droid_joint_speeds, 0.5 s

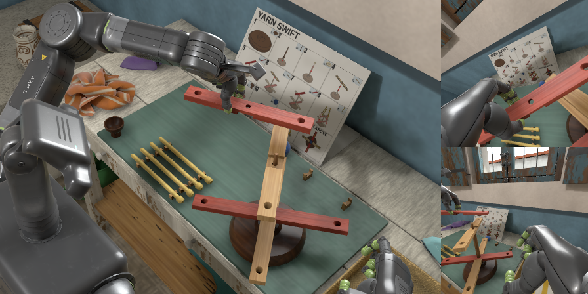R joints 65 108 -49 106 154 -51 -13, 384 -387 324, 13 69 -71, 94 14 31, 33, tips 15 13 110, 15 80 110, 7 43 74, -10 40 66, -21 39 60. L joints 131 17 -97 88 87 -96 93, 516 46 343, 2 -3 -100, -90 -43 0, 30, tips 15 -24 124, 24 -69 125, 6 -69 125, -10 -42 56, -22 -42 51. Torso joints 238. Base. Camera -108 -576 1119, 48 50 -72, 73 -69 0

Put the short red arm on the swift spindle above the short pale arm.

[0.00, 0.00, 0.01, 0.01, 0.00, 0.00, 0.01, 0.65, 0.000, 0.000, 0.000, 0.000, 0.000, 0.000, 0.000, 0.000, 0.000, 0.000, 0.000, 0.000, 0.000, 0.000, 0.000, 0.02, -0.67, 0.08, -0.45, 0.14, -0.25, 0.48, 0.84, 0.000, 0.000, 0.000, 0.000, 0.000, 0.000, 0.000, 0.000, 0.000, 0.000, 0.000, 0.000, 0.000, 0.000, 0.000, -0.001, 0.000, 0.000, 0.000]
